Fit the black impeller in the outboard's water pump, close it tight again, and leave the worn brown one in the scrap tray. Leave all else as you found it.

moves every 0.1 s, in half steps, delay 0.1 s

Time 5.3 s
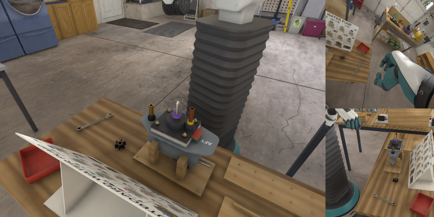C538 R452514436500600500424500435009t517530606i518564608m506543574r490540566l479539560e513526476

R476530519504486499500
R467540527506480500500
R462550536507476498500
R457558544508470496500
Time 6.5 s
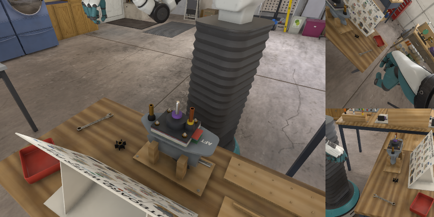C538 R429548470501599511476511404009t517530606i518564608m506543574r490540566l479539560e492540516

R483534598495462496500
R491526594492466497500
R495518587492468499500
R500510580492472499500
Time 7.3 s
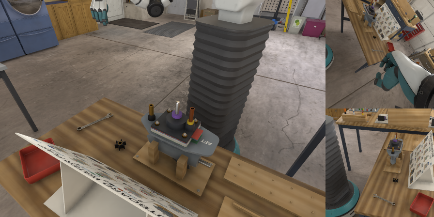C538 R426555501500600502514502401009t517530606i518564608m506543574r490540566l479539560e488537550

R505494527496490499500
R506494515498494499500
R504494506
hold
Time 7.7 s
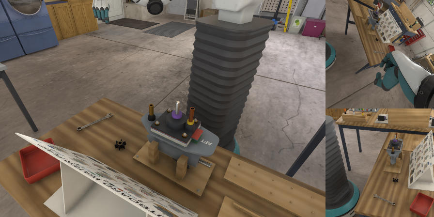C538 R427554504500600500519500402009t517530606i518564608m506543574r490540566l479539560e487535554

hold
B500500502
B501499507
B501497515
B502495523
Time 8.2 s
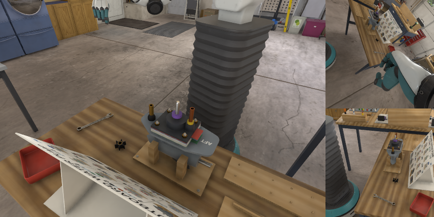C538 R426554501500600500521500402009t517530606i518564608m506543574r490540566l479539560e486535552

B503493532
B504491539
B505490547
B506489553
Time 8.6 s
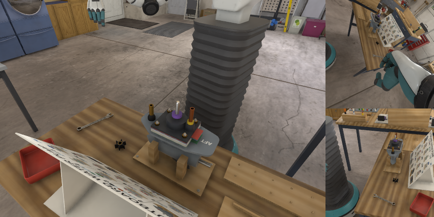C538 R424554489500600500530500404009t517530606i518564608m506543574r490540566l479539560e480535546

B506488560
R503498497 B507487565
B508486571
B508484576
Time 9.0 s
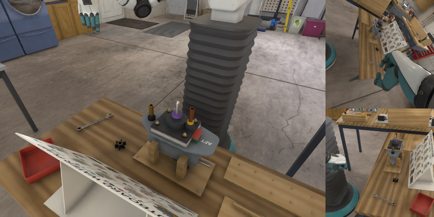C538 R425554458500600500548500412009t517530606i518564608m506543574r490540566l479539560e467535524

B508483581
B509483583
B509483585
B509483587
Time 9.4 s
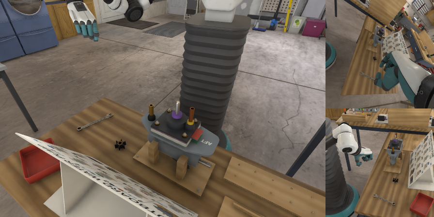C538 R433554424500600500567500426009t517530606i518564608m506543574r490540566l479539560e459535497

B510482588
B510482588
B510482588
B509483585
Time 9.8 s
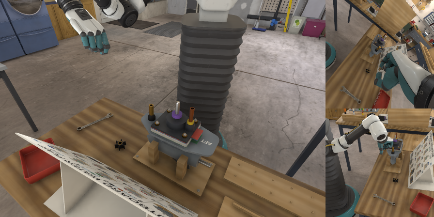C538 R450555390500600500584500445009t517530606i518564608m506543574r490540566l479539560e457535468

B509483584
B508484580
B508485577
B508486572
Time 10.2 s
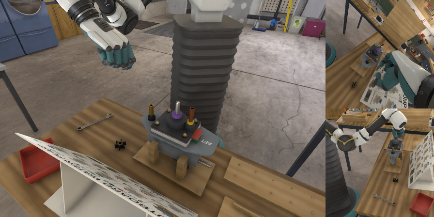C538 R474554364500600500594500466009t517530606i518564608m506543574r490540566l479539560e462535441

B507486566
B506487561
B505489554
B505490547
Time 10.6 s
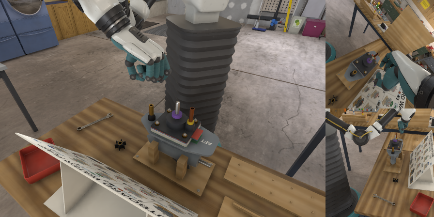C538 R495555347500600500599500484009t517530606i518564608m506543574r490540566l479539560e470535422

B504492540
B503493533
B503495525
B502496516
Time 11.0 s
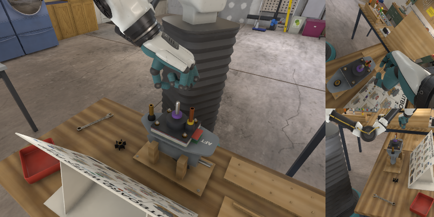C538 R509554340500600500600500494009t517530606i518564608m506543574r490540566l479539560e476535412

B501498508
hold
hold
hold
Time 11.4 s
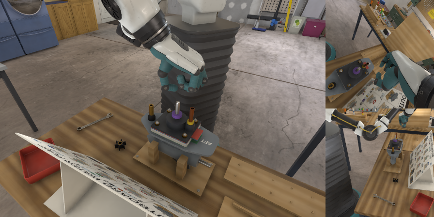C538 R510554339500600500600500495009t517530606i518564608m506543574r490540566l479539560e477535410

R501496503
hold
hold
hold
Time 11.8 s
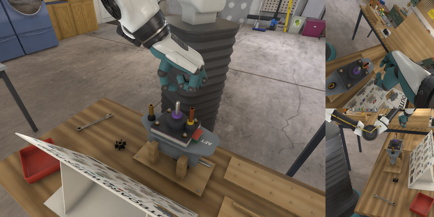C538 R510554339500600500600500495009t517530606i518564608m506543574r490540566l479539560e477535410

hold
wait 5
R504518501500492500500
R509544499500484500500
R516576497500472500500
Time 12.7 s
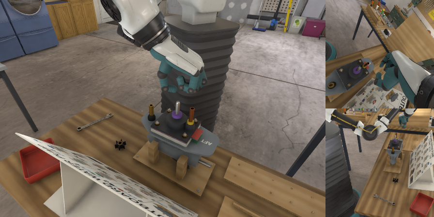C538 R511558339500600500600500499009t517530606i518564608m506543574r490540566l479539560e479536410

R518596498500466500500
R518604502500462500500
R516598508500462500500
R511578510498468499500
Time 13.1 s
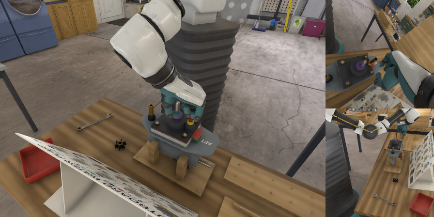C538 R513575338500600501598500520009t517530606i518564608m506543574r490540566l479539560e487538408

R505556510497478501500
R500528506
hold
hold
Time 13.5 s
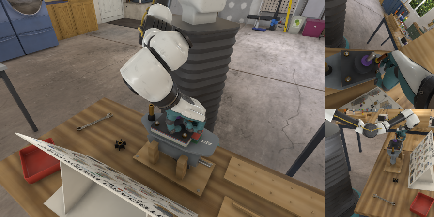C538 R514585339500600500595500532009t517530606i518564608m506543574r490540566l479539560e493539407

R501496504500500500500
hold
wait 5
R501504503
R500514500
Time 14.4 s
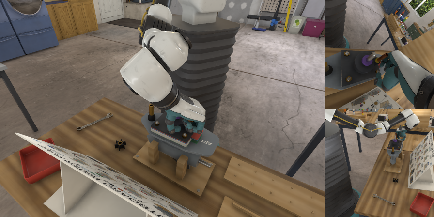C538 R514586339500600500595500532009t517530606i518564608m506543574r490540566l479539560e494539407

R502520501
R502518501
hold
hold
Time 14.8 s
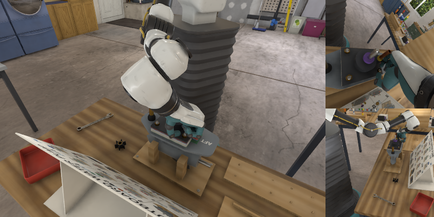C538 R514589339500600500595500532009t517530606i518564608m506543574r490540566l479539560e495539407

R501496504
hold
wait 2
R501498503
hold
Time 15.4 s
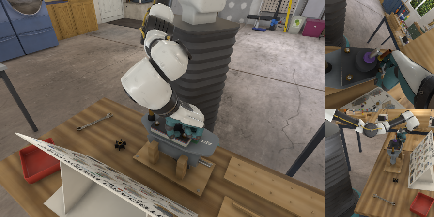C538 R514590339500600500595500532009t517530606i518564608m506543574r490540566l479539560e495539406

hold
hold
R501498504
R501500504
hold
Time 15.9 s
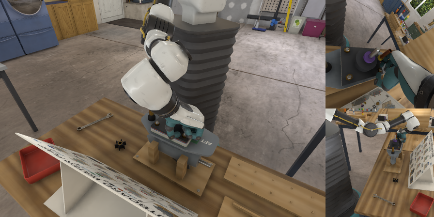C538 R514590339500600500595500532009t517530606i518564608m506543574r490540566l479539560e495539406

hold
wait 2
R501498503
hold
hold
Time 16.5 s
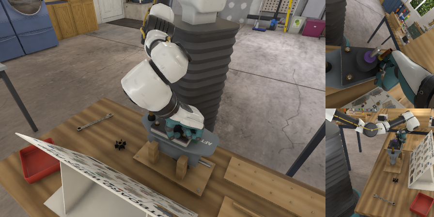C538 R514591339500600500595500532009t517530606i518564608m506543574r490540566l479539560e496539406

hold
R506498502
R508500501
hold
hold
